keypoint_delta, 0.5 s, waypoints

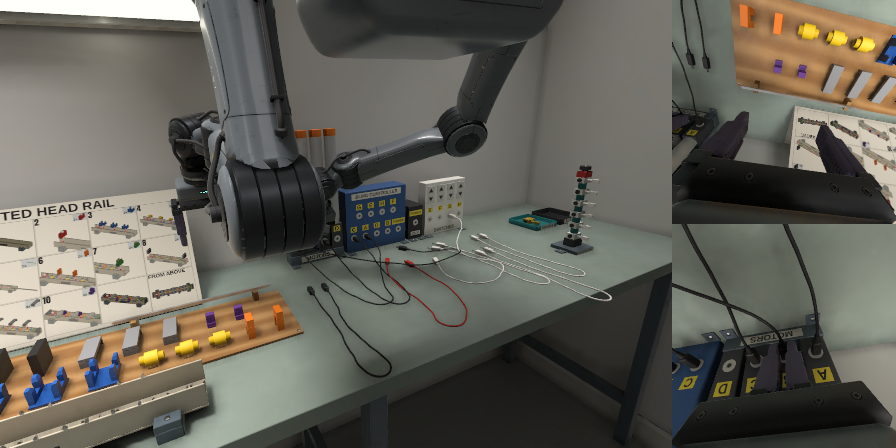R -85 356 934, -18 90 39, -91 0 -42, 12. L -274 225 673, -10 97 23, -91 0 -42, 94. Base. Camera 428, -2 31 95, 100 5 0

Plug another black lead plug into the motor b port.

R500498498513500507486500495 L499501500 B500500500
